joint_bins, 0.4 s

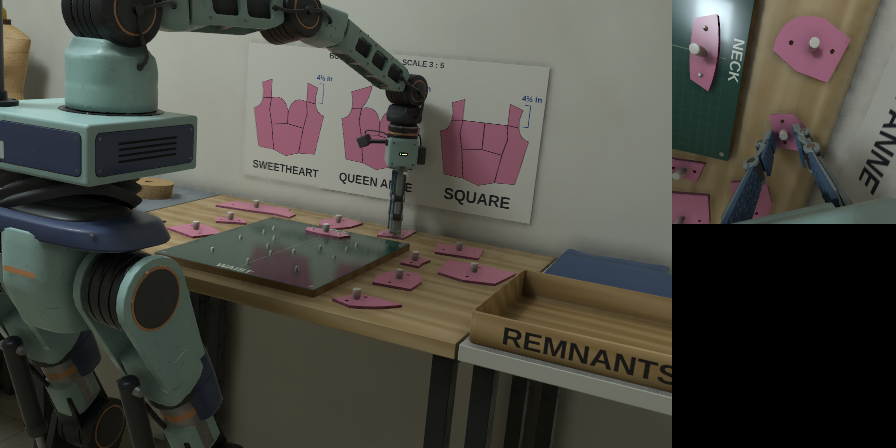R joints 11 83 -13 35 14 64 41, 694 -174 33, -1 0 -100, 87 50 -1, 30. Torso joints 394. Base. Camera -860 -854 417, 86 45 -23, 48 -87 7

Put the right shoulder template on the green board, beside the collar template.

128 129 128 126 128 129 128 1 128 128 128 128
